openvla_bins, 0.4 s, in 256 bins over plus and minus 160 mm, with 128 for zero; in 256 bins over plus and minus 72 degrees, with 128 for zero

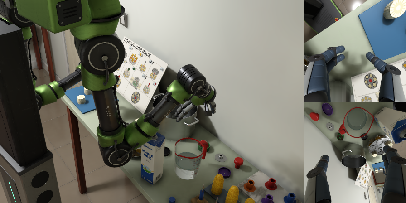R 168 46 1229, -12 57 81, -96 14 -24, 126, tips 0 -75 145, 12 74 147, -12 74 147. L -272 -23 1643, -3 82 56, -5 -57 82, 52, tips 0 35 146, 12 -33 146, -12 -33 146. Base. Camera 1902, 3 -82 -57

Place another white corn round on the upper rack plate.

128 128 128 128 128 128 255 128 128 128 128 128 128 128 128 128 69 111 174 128 129 128 104 128 128 128 128 128 128 128 128 128 128 128 128
